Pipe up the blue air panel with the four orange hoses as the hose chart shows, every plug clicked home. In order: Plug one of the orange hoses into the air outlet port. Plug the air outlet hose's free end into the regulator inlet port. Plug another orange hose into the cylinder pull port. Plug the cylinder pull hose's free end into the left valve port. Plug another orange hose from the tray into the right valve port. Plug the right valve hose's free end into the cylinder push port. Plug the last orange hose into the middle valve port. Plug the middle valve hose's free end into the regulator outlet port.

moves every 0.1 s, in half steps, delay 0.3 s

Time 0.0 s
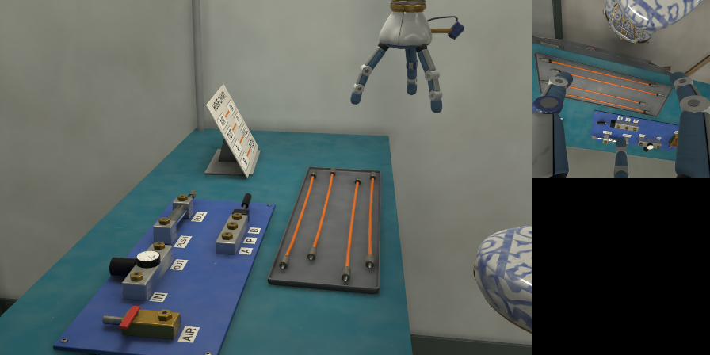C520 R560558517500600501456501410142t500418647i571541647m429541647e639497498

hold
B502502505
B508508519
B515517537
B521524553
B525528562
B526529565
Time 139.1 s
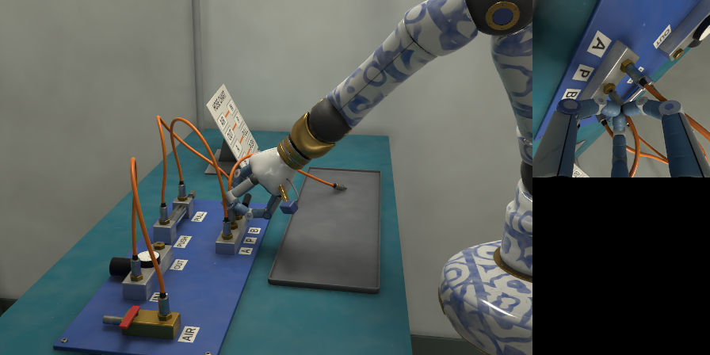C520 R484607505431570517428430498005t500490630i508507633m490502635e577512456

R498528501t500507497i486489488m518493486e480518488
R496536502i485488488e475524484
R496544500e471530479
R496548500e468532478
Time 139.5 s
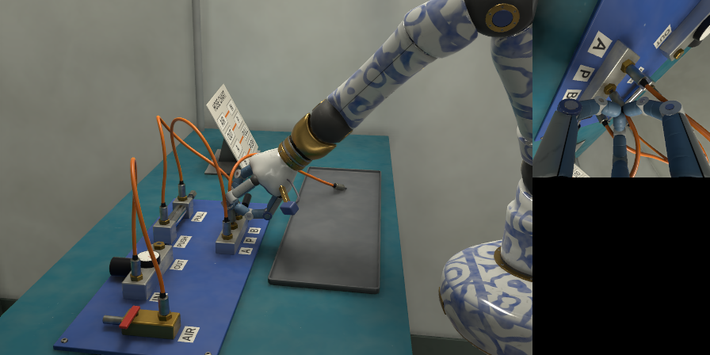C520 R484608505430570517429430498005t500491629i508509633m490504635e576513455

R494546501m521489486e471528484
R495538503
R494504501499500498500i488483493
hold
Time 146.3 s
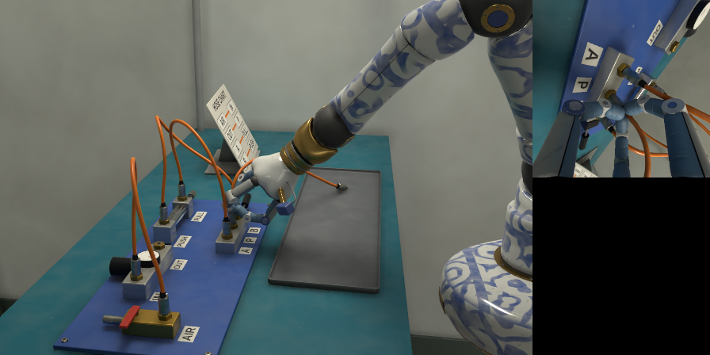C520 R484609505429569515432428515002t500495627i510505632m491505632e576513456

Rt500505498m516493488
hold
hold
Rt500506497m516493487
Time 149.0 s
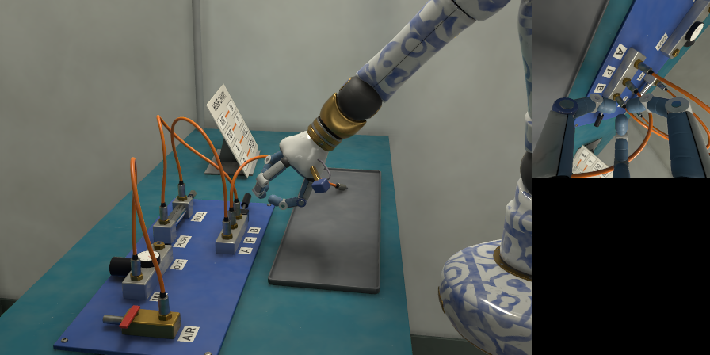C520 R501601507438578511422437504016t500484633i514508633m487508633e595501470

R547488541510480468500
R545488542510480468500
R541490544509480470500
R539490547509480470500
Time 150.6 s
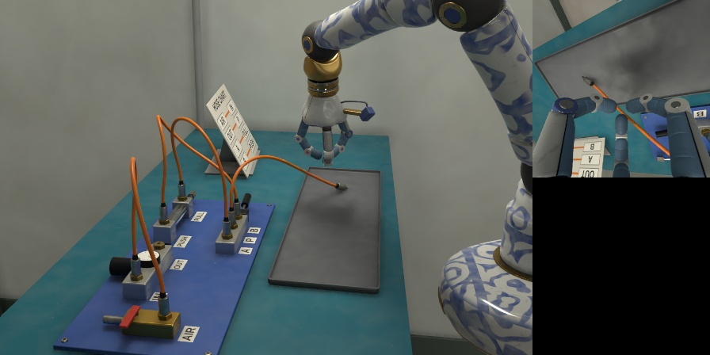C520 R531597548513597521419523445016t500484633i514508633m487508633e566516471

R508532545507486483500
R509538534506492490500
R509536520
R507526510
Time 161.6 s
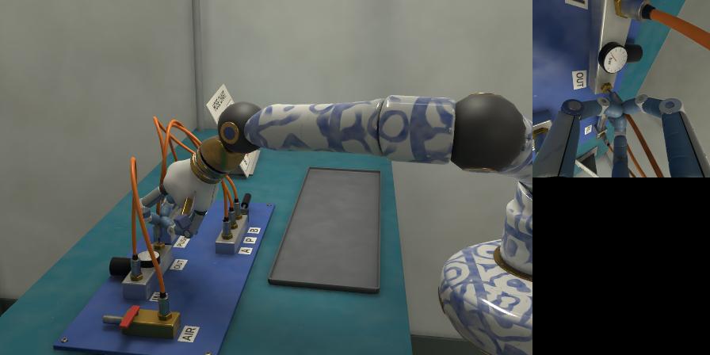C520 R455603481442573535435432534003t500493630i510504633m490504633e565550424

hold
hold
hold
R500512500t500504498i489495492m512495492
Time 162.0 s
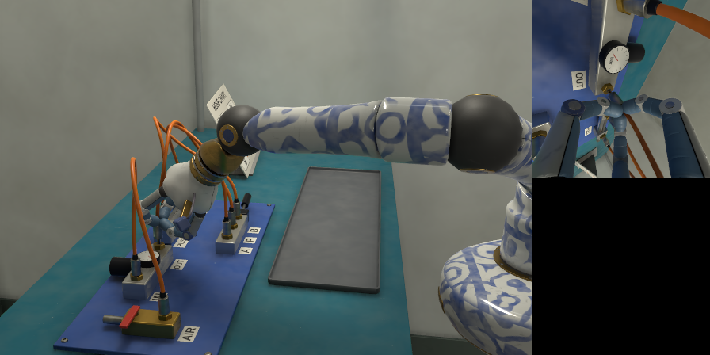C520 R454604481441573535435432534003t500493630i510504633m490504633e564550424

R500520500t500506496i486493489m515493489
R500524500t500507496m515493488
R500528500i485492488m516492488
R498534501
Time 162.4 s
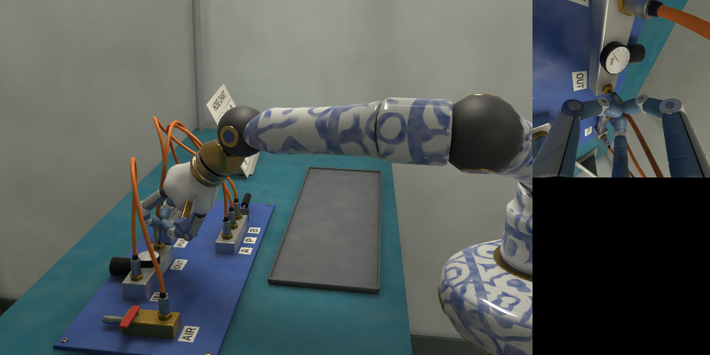C520 R455605481441573535435432534002t500494630i510505633m490504633e564551424

R499532503e494520497
R499532503e494520497
Re496512500
R496520502
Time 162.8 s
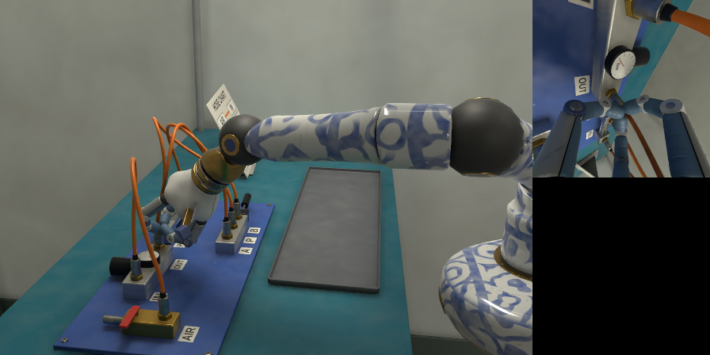C520 R455607481440572535436431533002t500497629i510507633m491506633e564552423

R496510502i484489489
R496500502
R499494503
R499494503
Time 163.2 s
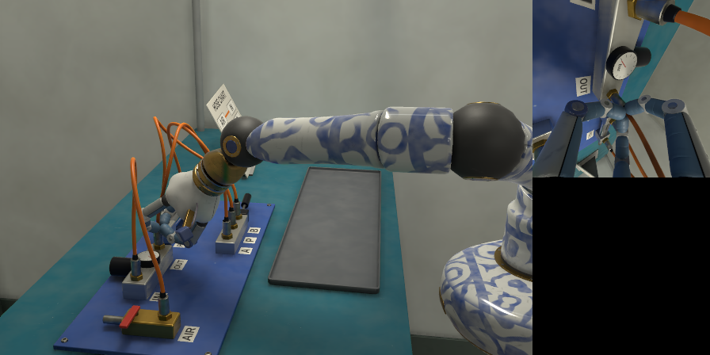C520 R455608481441573535435431533002t500497629i511507632m491507633e564552423

hold
hold
hold
Rt500505496i486493488m514493488
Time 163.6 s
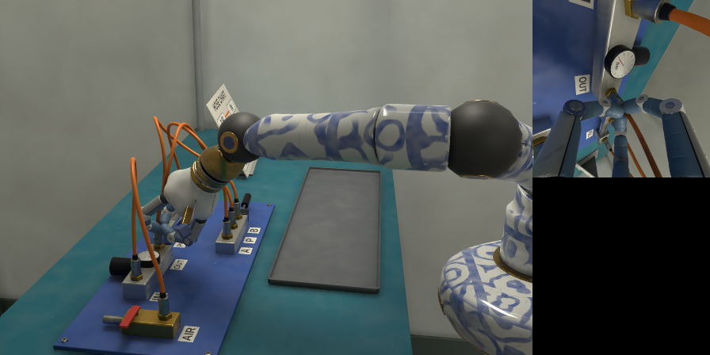C520 R455607481442573535435432534002t500495630i510504634m491504634e564552424

Rt500497499i494498493m505498493
Rt500489502i503504498m495504498
Rt500486503i507506499m492507499
Ri508507501m491508501
Ri506504501m494504501
Ri502501500m498501500
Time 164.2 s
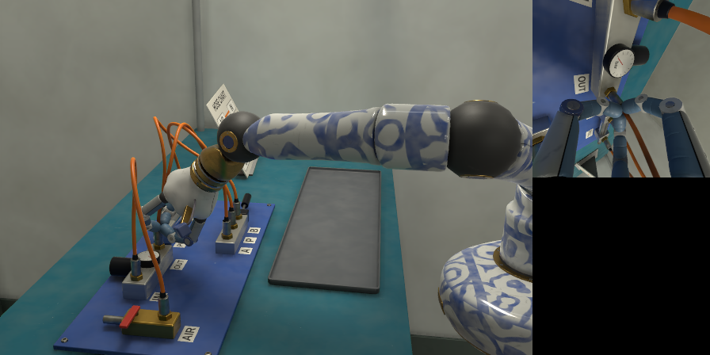C520 R454607481442573535435432534005t500491630i511504632m490503632e564552424

hold
hold
hold
R504496498
R509490495
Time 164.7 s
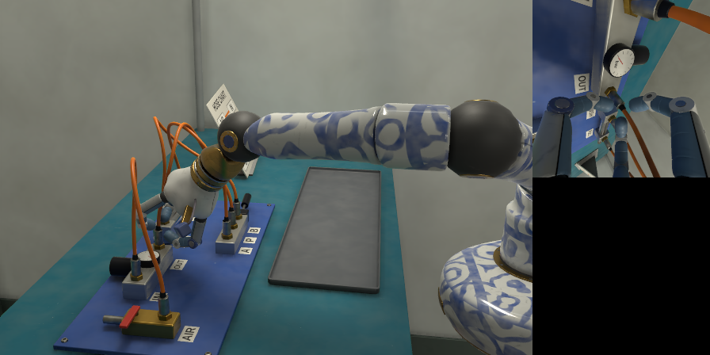C520 R455607481442573535435432534025t500480633i518510632m482510632e564552424

R514484492
R518480488
R527476483
R540472481
R558468481
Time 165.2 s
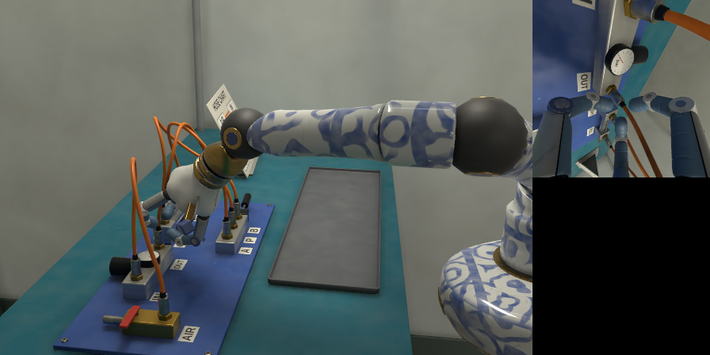C520 R457604480441573535435432534025t500480633i518510632m482510632e567550422

R573468484
R586466483
R594466484
R588468487e582480475
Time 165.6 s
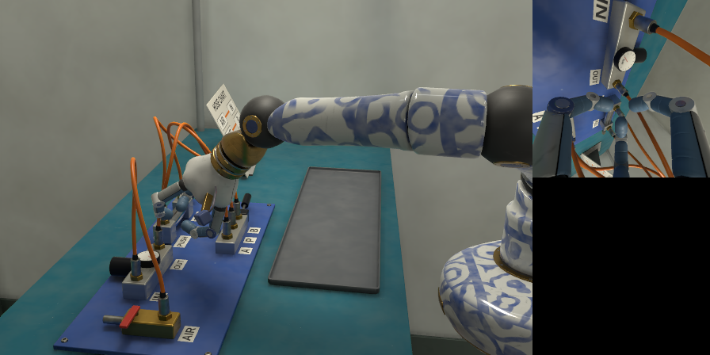C520 R466598476441573535435432534025t500480633i518510632m482510632e578543417

R576472489
R559480491
R542486494
R523490497
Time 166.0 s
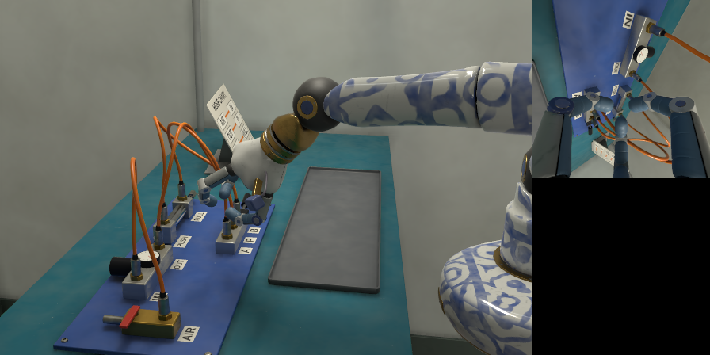C520 R483592473441573534435432534025t500480633i518510632m482510632e592538414

R509496500
hold
hold
hold
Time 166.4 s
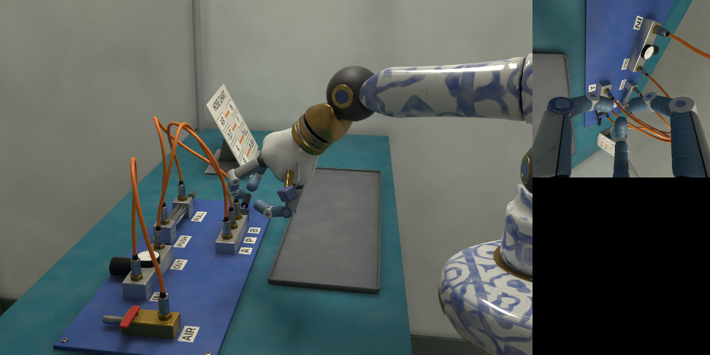C520 R493588471441573535435432534025t500480633i518510632m482510632e602536412

hold
hold
hold
hold
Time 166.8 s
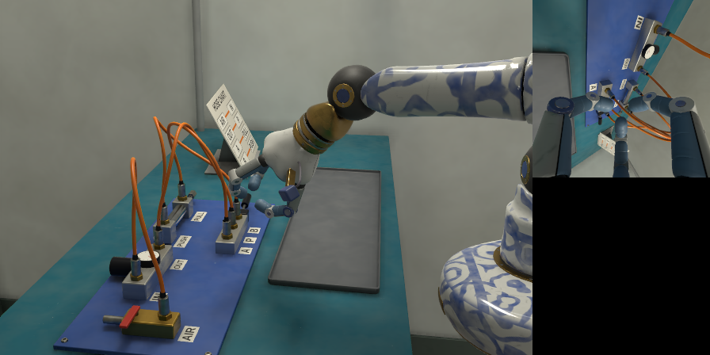C520 R493588472441573535435432534025t500480633i518510632m482510632e602536412

hold
hold
hold
hold
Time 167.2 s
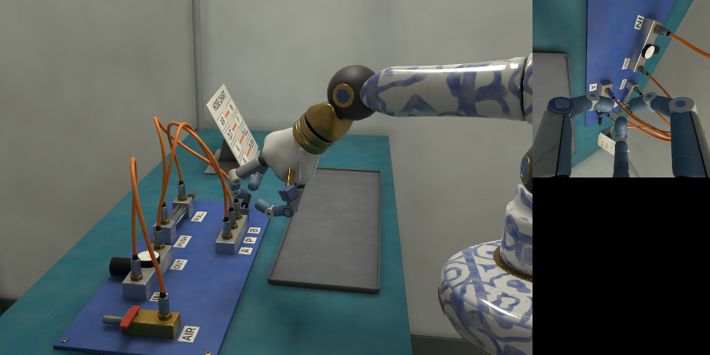C520 R493588472441573535435432534025t500480633i518510632m482510632e602536412

done
